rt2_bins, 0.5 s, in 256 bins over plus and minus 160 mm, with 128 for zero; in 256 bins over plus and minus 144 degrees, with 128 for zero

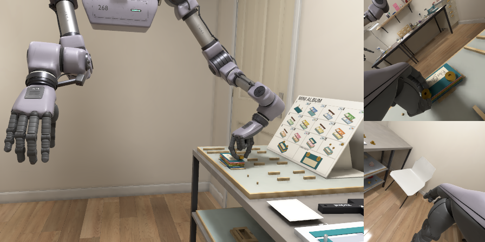R 607 -172 992, 0 0 -100, 100 0 0, 96, tips 15 -12 123, 26 105 124, 5 106 125, -16 106 122, -40 102 103. L 269 444 864, 0 1 -100, 9 100 1, 22, tips 14 -28 123, 22 -65 125, 5 -65 125, -12 -43 56, -28 -40 51. Base. Camera 1258 -31 1154, -96 23 -15, 23 97 3

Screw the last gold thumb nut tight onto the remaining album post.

0 128 128 128 128 128 128 0 128 128 128 128 128 128 128 128 128 128 128 128 128 128 128 128 128 128 128 128 179 177 129 130 129 128 126 128 128 125 128 128 128 132 129 130 133 128 128 128
